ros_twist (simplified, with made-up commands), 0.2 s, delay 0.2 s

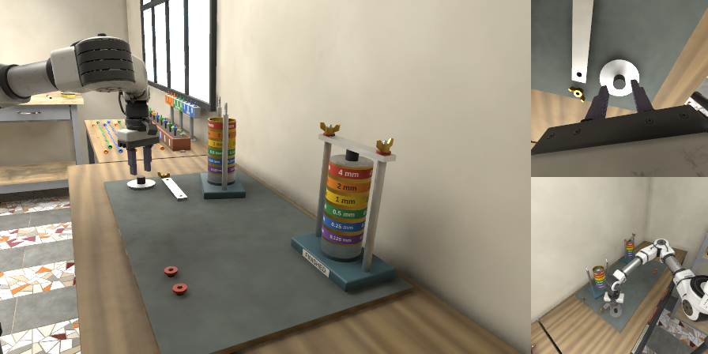R 570 203 928, 0 0 -100, -71 -70 0, 40. Base. Camera 698 -916 1264, 21 93 -30, 98 -20 5

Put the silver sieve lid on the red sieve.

twist: {linear: {x: 0.001, y: 0.001, z: -0.049}, angular: {x: 0.00, y: 0.00, z: 0.00}}
gripper: {position: 0.040}
cmd_vel: {linear: {x: 0.000, y: 0.000}, angular: {z: 0.00}}
